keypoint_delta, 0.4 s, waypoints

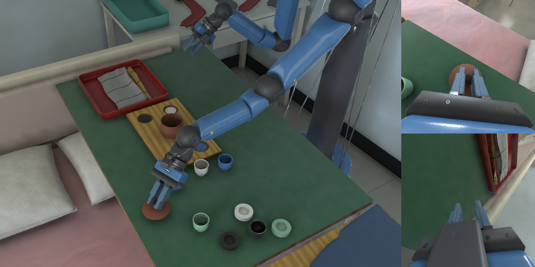R -32 1010 1655, -64 75 -17, -72 -67 -19, 33. L -118 1043 831, -44 68 -58, -80 0 61, 18. Base. Camera 1097, 1 67 74, 100 -2 0

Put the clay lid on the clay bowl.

R500500500 L504469512501499498491499504 B500500500
